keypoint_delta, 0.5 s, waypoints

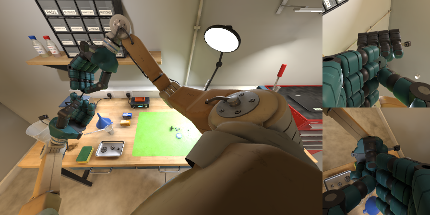R -310 257 384, -61 68 -42, -79 -45 42, 0, tips 0 -14 181, 43 10 184, 14 10 184, -14 10 184, -43 10 184. L -353 321 349, 55 -67 50, 2 -58 -81, 0, tips 0 15 179, 43 -6 183, 14 -6 183, -14 -6 183, -43 -6 183. Camera 731, 0 70 71, 100 0 0

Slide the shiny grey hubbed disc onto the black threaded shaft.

R498503498503502499496498503t500507497i500497499m500497499r500497499l500497499 L500500500t500495498i500502499m500503498r500502499l500502499
